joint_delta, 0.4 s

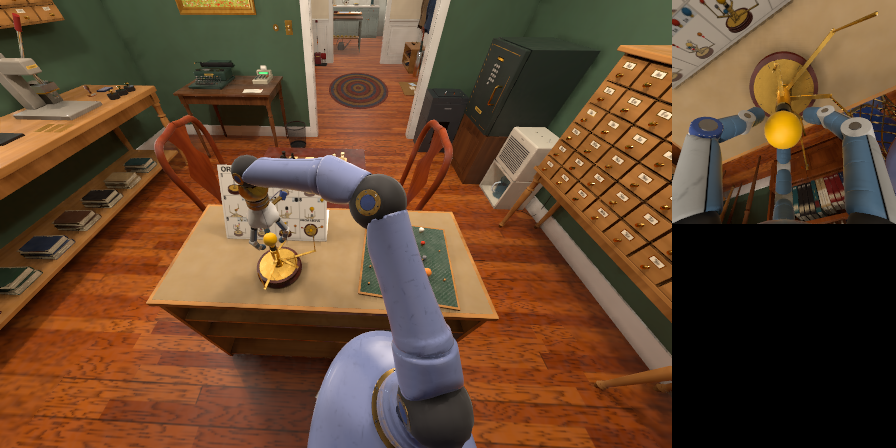R joints -16 48 52 72 -37 76 -145, 455 389 185, 0 0 -100, -85 -52 0, 50, tips 0 -33 146, 29 16 146, -29 16 146. Torso joints 517. Base. Camera 19 156 741, 68 4 -74, 6 -100 0

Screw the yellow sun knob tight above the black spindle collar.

R500500500500500500501488t500507500i494497500m506497500 B500500500
